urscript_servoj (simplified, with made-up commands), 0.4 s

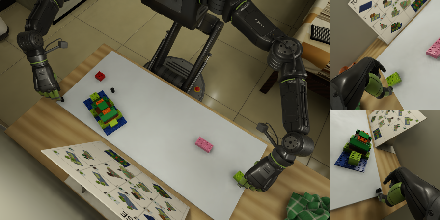R joints 80 29 -80 58 97 -56 -29, 644 -138 62, 0 0 -100, 61 79 0, 19, tips 15 23 124, 15 70 126, 6 44 74, -10 40 66, -22 39 59. L joints 91 72 -108 42 134 -55 -57, 496 641 60, 0 0 -100, -97 23 0, 32, tips 15 -14 124, 15 -79 126, 6 -44 74, -10 -40 66, -21 -39 60. Torso joints 313. Base. Camera 808 480 877, -39 -25 -89, -58 81 3
right: servoj([1.3909, 0.5042, -1.3932, 1.0176, 1.6874, -0.9761, -0.5079])
right: rq_move(206)
right: set_thumb([0.015, 0.023, 0.124])
right: set_index([0.015, 0.070, 0.126])
right: set_middle([0.006, 0.044, 0.074])
right: set_ring([-0.010, 0.040, 0.066])
right: set_little([-0.022, 0.039, 0.059])
left: servoj([1.5901, 1.2523, -1.8778, 0.7372, 2.3355, -0.9586, -0.9943])
left: rq_move(169)
left: set_thumb([0.015, -0.014, 0.124])
left: set_index([0.015, -0.079, 0.126])
left: set_middle([0.006, -0.044, 0.074])
left: set_ring([-0.010, -0.040, 0.066])
left: set_little([-0.021, -0.039, 0.060])
set_torso([0.313])
set_base([0.000, 0.000, 0.0000])

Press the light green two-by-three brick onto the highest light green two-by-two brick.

right: set_middle([0.005, 0.044, 0.074])
right: set_little([-0.021, 0.039, 0.060])
left: servoj([1.4993, 1.2308, -1.8481, 0.7037, 2.3936, -0.9244, -1.0456])
left: rq_move(196)
left: set_thumb([0.015, -0.021, 0.124])
left: set_index([0.015, -0.070, 0.126])
left: set_little([-0.021, -0.039, 0.059])
set_base([0.000, 0.000, -0.0003])
